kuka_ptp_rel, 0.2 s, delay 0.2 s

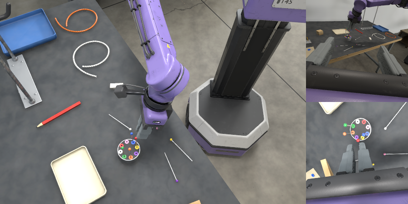R joints 125 66 45 94 58 84 81, 558 -466 139, 23 -26 -94, -96 -23 -17, 13. L joints 123 37 38 98 63 -62 69, 520 26 274, 0 -100 -7, -100 0 -1, 94. Torso joints 776. Camera 845 -414 785, -51 -4 -86, -10 100 1

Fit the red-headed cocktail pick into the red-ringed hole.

R: PTP_REL {A1 -0.12, A2 -0.16, A3 -0.05, A4 0.01, A5 -0.13, A6 0.01, A7 0.32}
